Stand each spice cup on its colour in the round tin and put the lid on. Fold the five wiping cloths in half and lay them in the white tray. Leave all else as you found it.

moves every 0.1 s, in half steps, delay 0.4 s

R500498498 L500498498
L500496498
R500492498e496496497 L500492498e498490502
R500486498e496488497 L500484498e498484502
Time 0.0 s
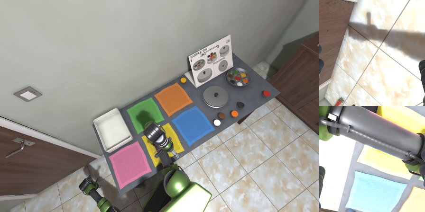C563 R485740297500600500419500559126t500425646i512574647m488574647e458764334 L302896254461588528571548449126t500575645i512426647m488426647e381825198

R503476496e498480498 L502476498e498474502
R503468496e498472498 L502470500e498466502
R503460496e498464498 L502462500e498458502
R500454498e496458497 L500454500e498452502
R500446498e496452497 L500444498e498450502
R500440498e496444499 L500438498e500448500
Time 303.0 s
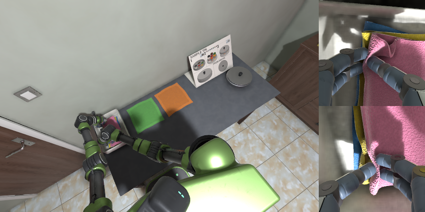C563 R371788322492599509589503546001t500497642i512514646m488517645e472730291 L351788360492598515589500546000t500502644i512487646m488483645e389715273

R501498496t500509495i500489496m500491497 L500498498t500488493i500514495m500510497
R499498496t500498499i500497498m500496499 L499498496t500501498i500505498m500504499
R497498495t500485503i500505501m500503501 L497498495t500515501i500495499m500498500
R497498495t500481503i500508501m500505501 L497498493t500520502i500491500m500495501
R497496495t500481503i500509502m500506502 L497496493t500520502i500489500m500494501
R497496495t500491501i500505501m500504501 L497496493t500510501i500494501m500496501
R497494495i500502500 L497494493t500503500
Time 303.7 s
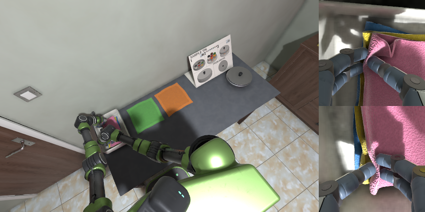C563 R370788321492599509589503546003t500495642i512514645m488517645e471730290 L351788359492598515589500546002t500505643i512487646m488484645e388714273

R497492495t500501500 L497492493
R497490495500500502500 L499490494
R499488494 L499488494
R499484494 L499482494
R497480493500498502500 L497478491
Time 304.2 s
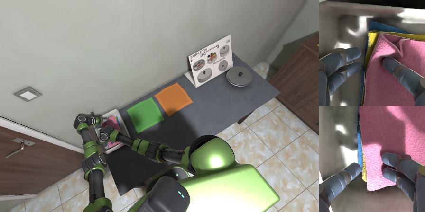C563 R369788321492599509589503546029t500476646i512522647m488522647e470729290 L350788359492598516589500546029t500524645i512477647m488478646e388714273

R497474493499498504500 L497472491
R499468494 L499468492
R503462494497500504500 L503462492
R507456495497500506500 L507456495
R511452498497500506500 L511450496
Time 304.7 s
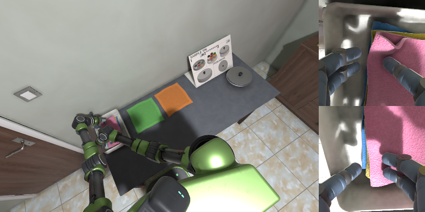C563 R368785319491599509589504546028t500477646i512522647m488522647e470729290 L348785358492598516589500546029t500524645i512478647m488478646e388716271

R514450498497500506500 L514448498
R516450501497500506500 L518452501
R518456503 L520458503
R518468503497498504500 L518466503
R515478505 L514476502
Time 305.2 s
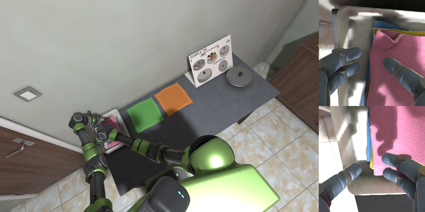C563 R368776318487599507588508546028t500477646i512522647m488522647e472731290 L349776356492598516589500546029t500524645i512478647m488478646e389719269

R512486504 L510486502
hold
hold
hold
hold
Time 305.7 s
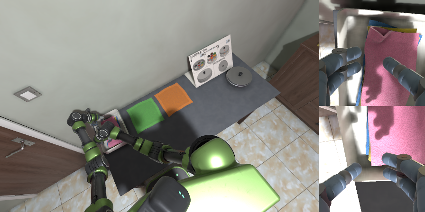C563 R371769319484599506588512547028t500477646i512522647m488522647e474732290 L352769357492598516589500546029t500524645i512478647m488478646e391720269

hold
R504498499
L504496499
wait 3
R514496502t500493500i500507500m500507500 L514496502t500506500i500493500m500493500
R527496506 L528496504
R545494511500502498500 L547494510498500498500
R560492516 L563492514i500498500
R574492518500502498500 L574492516499500496500t500501500
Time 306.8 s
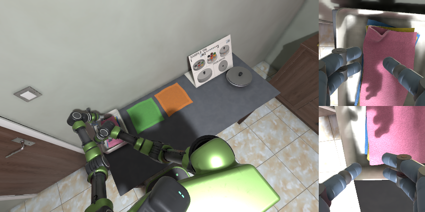C563 R372768319484599505588512547028t500477646i512522647m488522647e475732290 L352768357492598515589500546029t500524645i512477647m488478646e391720269

R584496518501500496500 L585496514499500496500
R591502515499500496500 L589500510497500495500
R595506511499498494500 L596506507496500497500
R598510510497498493500 L596510505496498497500
R596510509497498491500 L597512503496498497500
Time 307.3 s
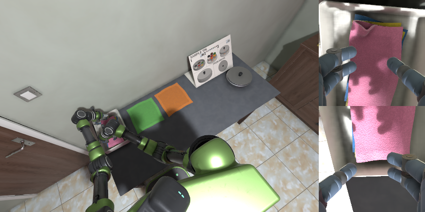C563 R383767322485599506588511546042t500470646i512529647m488529647e483738289 L364767360494599515589499546041t500530645i512471647m488471646e397723270

R588510508 L591510502496498497500
R578510507499498494500 L581508503496500497500
R562508504 L562506502
R544504503499500496500 L544504501498500500500
R526502502499500496500 L524502500
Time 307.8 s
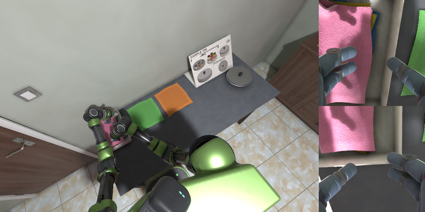C563 R401769325488599505588508547042t500470646i512529647m488529647e493743287 L382769362495599512588498547042t500530645i512471647m488471646e405727269

L510500500
hold
hold
L502498498
hold
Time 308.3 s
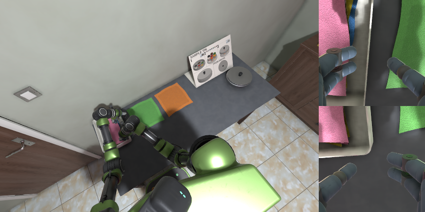C563 R414770326491600504588506547042t500470646i512529647m488529647e501746285 L394770362496599510588499547042t500530645i512471647m488471646e411730268

hold
hold
R498498498
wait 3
R502500498
B502493500
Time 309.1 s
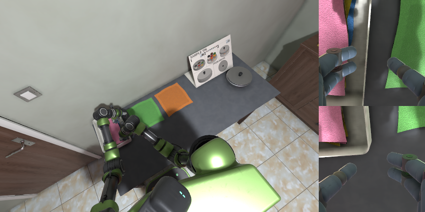C563 R414770326492600503588505547042t500470646i512529647m488529647e501746286 L395771362496599510588499547042t500530645i512471647m488471646e411730268

B505480500
B509465500
R509500506500500502500 B512454500
B514447499
B514443499
B514444500
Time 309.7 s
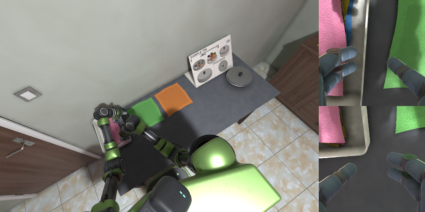C563 R417770329493600504588504548042t500470646i512529647m488529647e506746291 L398770365497599511588498547042t500530645i512471647m488471646e417730274

B513449500
R499496496 B511458500
B507470500
R497498495 B504484500
hold
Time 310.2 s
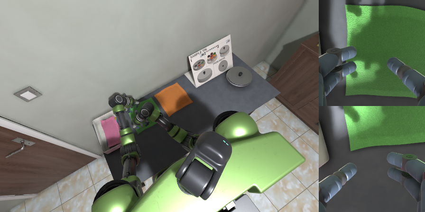C563 R440771352492600504588506547042t500470646i512529647m488529647e528746313 L421771388496599510588499547042t500530645i512471647m488471646e438730295

hold
hold
hold
hold
hold
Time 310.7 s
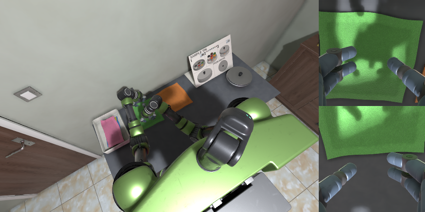C563 R448770360492600503588506547042t500470646i512529647m488529647e534746319 L429771396496599510588499547042t500530645i512471647m488471646e445730301

hold
hold
hold
R500510502 L498508500
R499522508500498498500 L497522506498498500500
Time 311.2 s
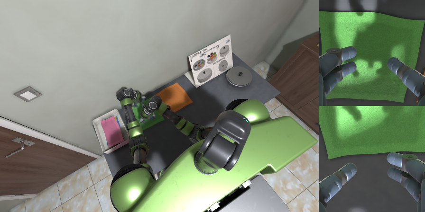C563 R448771359492600504588505547042t500470646i512529647m488529647e534746319 L429771396496599510588499547042t500530645i512471647m488471646e444730301

R498536512499498496500 L494536509
R495544515499498494500 L494544513496498499500
R495550517499498494500 L492550513496498499500
R495552517499498494500 L492550513496496499500
R495552517499496494500 L492550513
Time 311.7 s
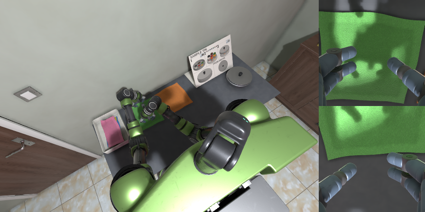C563 R448772360492600504588505548042t500470646i512529647m488529647e534746319 L428772396496599510588499547042t500530645i512471647m488471646e444729302

R495550515499496494500 L492548511498498500500
R496542512499498496500 L494540509498498500500
R499534506 L495534505
R500528502500500498500 L498528502
R500524500 L500524498498500502500
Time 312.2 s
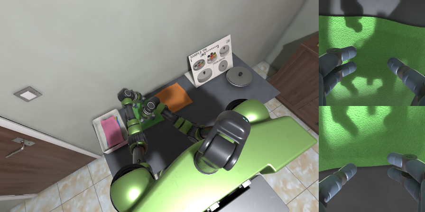C563 R446783364497600502587501549042t500470646i512529647m488529647e532745321 L426783399497600507587500549042t500530645i512471647m488471646e443726305

R500524498498500498500 L502524498
R500524498 L502522498
R502520500 L502520498
R502516500 L502514498
R500510498 L502510498
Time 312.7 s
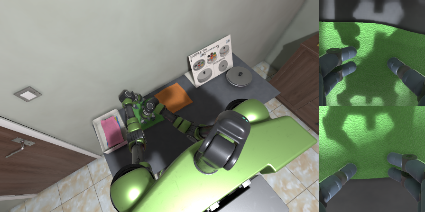C563 R446791365500600502587499550042t500470646i512529647m488529647e531744322 L425791401497600505587501550042t500530645i512471647m488471646e441722309

R500508498 L500506498
R500506498 L500506498
R502506498 L500506498
hold
hold
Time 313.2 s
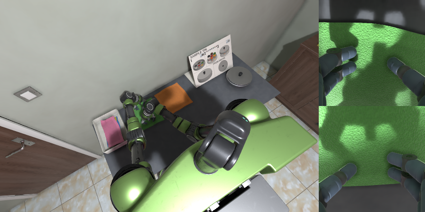C563 R446795366501600501587499550042t500470646i512529647m488529647e530744322 L425795401496600504587501550042t500530645i512471647m488471646e441721310

hold
L502500498498500502500
Ri500501500 L502500498497500504500
hold
Rt500499500m500499500 Lm500499500
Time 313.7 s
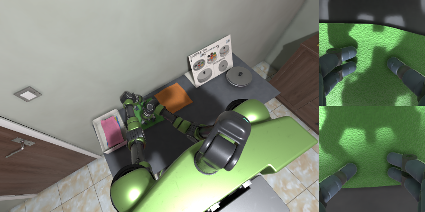C563 R446796366500600501587499550042t500470646i512529646m488529647e531744322 L425796401496600504587501550042t500530645i512471647m488471646e441721310

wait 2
Rt500505500i500496500m500495500 Lt500496500i500506499m500504500
hold
Ri500496500m500495500 Lt500496500i500505500m500504500
R500502498t500505500i500495500m500494500 Lt500495500i500504500m500505500
Rt500505500 Li500504500
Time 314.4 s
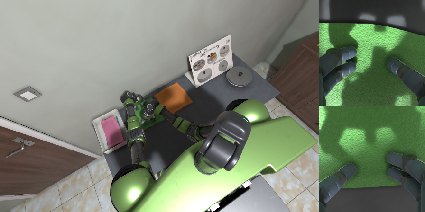C563 R446796366501600501587499550042t500470645i512529646m488529647e530744322 L425796401495600503587503550042t500530645i512471647m488471646e441720311

Rt500506500i500495500m500494500 Lt500495500i500505500m500505500
Rt500506500i500495500m500493499 Lt500495500i500504500m500505500
Rt500506500i500495500m500493499 Lt500495500i500504500m500505500
Rt500506500i500494500m500498499 Lt500495500i500504500m500506500
Rt500507499i500494499 Lt500494500i500504501m500506500
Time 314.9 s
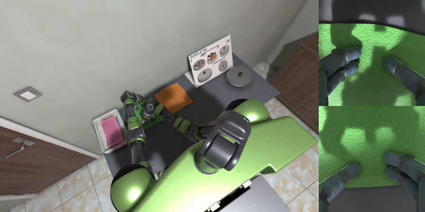C563 R446796366501600501587499550034t500475646i512525647m488527647e530744322 L425796401495600503587503550032t500526646i512478646m488475647e441720311

Rt500507499i500493499 Lt500494499i500504500m500506499
Rt500507499i500493499 Lt500494499i500505500m500507499
Rt500506500 Lt500494499i500506499m500507499
Rt500506500i500494500 Lt500495500i500505500
Rt500506499i500493499 Lt500495500i500505500m500506499
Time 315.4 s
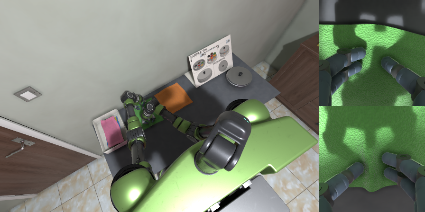C563 R446796366501600501587499550025t500481646i512522647m488524647e530744322 L425796401495600503587503550022t500521646i512484647m488479647e441720311

Rt500507499i500496499 Lt500494500i500505500m500507499
Rt500507499i500498499 Lt500499500i500506500
Lt500500499i500506500m500506500
Rt500505500 Lt500500499i500506500m500506500
Rt500505500 Li500505500m500506500
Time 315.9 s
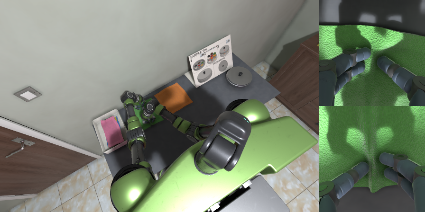C563 R446796366501600501587499550016t500488646i512519648m488524647e530744322 L425796401495600503587503550012t500516646i512490647m488484647e441720311

Rt500502499i500496499m500499500 Lm500506500
Rt500505497i500493498m500495499 Lm500506500
Rt500508495i500490497m500492498 Lt500498499m500502499
Rt500508496 Lt500494498i500504498m500504498
Lt500491497i500506497m500506497
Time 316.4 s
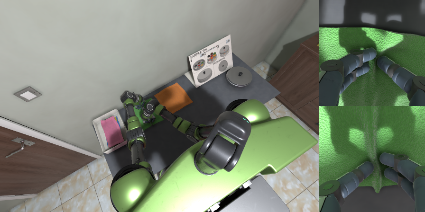C563 R445796366501600501587499550010t500495646i512519647m488524647e530744322 L425796401495600503587503550004t500516646i512498647m488491647e441720311

Lt500490496i500507496m500507497
Li500507497
Lt500492497
hold
hold
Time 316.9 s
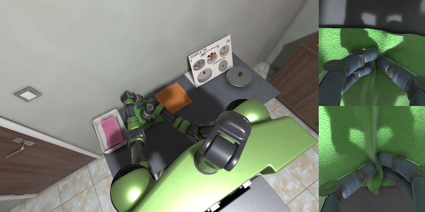C563 R446796366501600501587499550003t500498644i512516646m488521646e530744322 L425796401495600503587503550000t500514645i512500647m488495646e441720311

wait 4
L502496498
L502492498
L502490498
L502488498
L500490498
hold
L500496498
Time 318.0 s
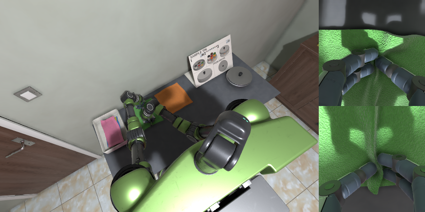C563 R446796366501600501587499550003t500498644i512516646m488521646e530744322 L425796401495600503587503550000t500513645i512499647m488497645e441721311

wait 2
Li500506497m500503499
Lt500499499i500498499m500496500
L502498498t500510500i500482500m500483501
Lt500518501i500476500m500477501
Lt500518501i500478500m500477501
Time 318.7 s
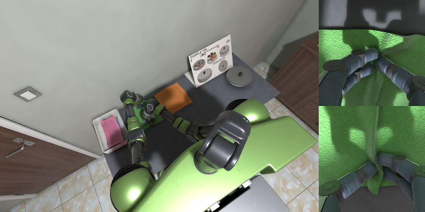C563 R446796366501600501587499550003t500498644i512516646m488521646e530744322 L425794401495600503587503550000t500513645i512499647m488497645e442721310

Li500482500
Lt500504500
Li500494500
hold
hold
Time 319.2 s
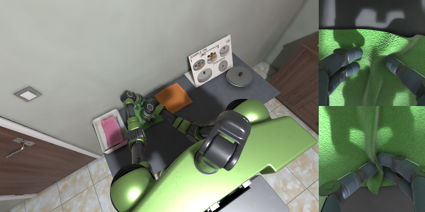C563 R446796366501600501587499550003t500498644i512516646m488521646e530744322 L425794401495600503587503550037t500530646i512477647m488474647e442721310

L502498498
hold
L504498501
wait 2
L502498498
L504498499
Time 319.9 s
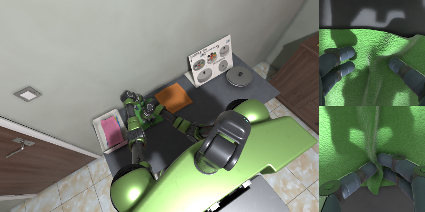C563 R446796366501600501587499550003t500498644i512516646m488521646e530744322 L426794401495600503587503550046t500532646i512469647m488469647e442721310

hold
hold
L502498498
hold
L502498498
hold
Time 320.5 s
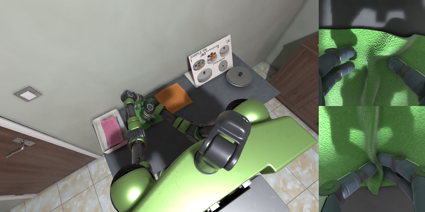C563 R446796366501600501587499550003t500498644i512516646m488521646e530744322 L426794401495600503587503550046t500532646i512469647m488469647e442721310

hold
L504498501t500495500i500505500m500505500
L506500501
L508500501500500502500t500495500i500505500m500505500
L508500501t500499500i500501500m500501500
L508500501t500495499i500504499m500504499
L508502501500500502500t500498500i500503500m500503500
L506504501t500495498i500504499m500504499
L504504501t500500501i500501500m500501500
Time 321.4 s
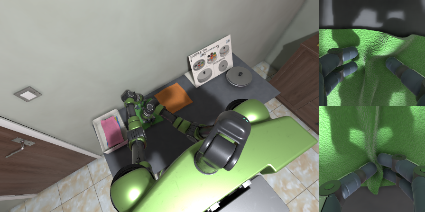C563 R446796366501600501587499550003t500498644i512516646m488521646e530744322 L427795402494600503587503550036t500527645i512474647m488474647e443721311

Lt500501501
L500502498m500499501
L500504498
hold
hold
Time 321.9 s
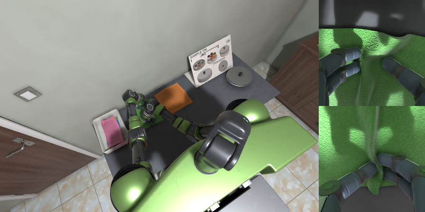C563 R446796366501600501587499550003t500498644i512516646m488521646e530744322 L428796402493600503586504550029t500524645i512477646m488477646e443720312

hold
Lt500495500i500503501m500505500
Li500504501
Lt500494500m500506500
L501502496t500494500i500506500m500506500
Lt500493500i500506500m500506500
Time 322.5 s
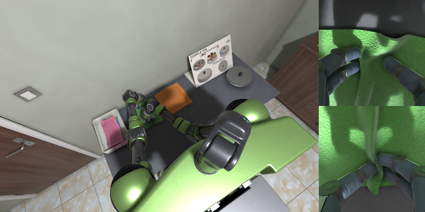C563 R446796366501600501587499550003t500498644i512516646m488521646e530744322 L428796403493600503586504550031t500524646i512477646m488476647e443719312

Lt500498499i500506499m500506499
Lt500499499i500506500m500507500
Li500506500m500506500
Li500505500m500506500
Li500506500m500508499
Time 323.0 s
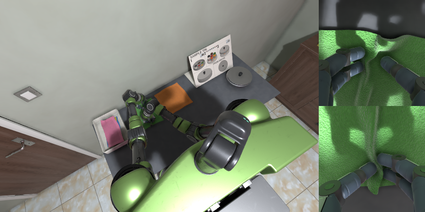C563 R446796366501600501587499550003t500498644i512516646m488521646e530744322 L428796403494600503587504550021t500520647i512483647m488482647e443719312

Li500506500m500508499
Li500506500m500509499
Li500507499m500503498
Lt500498499i500502499m500505498
Lt500494498i500504498m500508497
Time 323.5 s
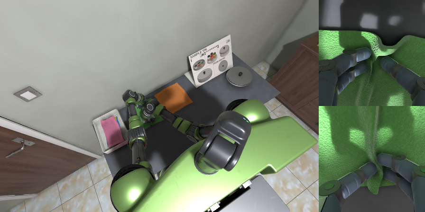C563 R446796366501600501587499550003t500498644i512516646m488521646e530744322 L428796403493600503586504550014t500521646i512491647m488488648e443720312

Lt500491497i500505497m500510496
Lt500490497i500506497m500510496
hold
hold
hold
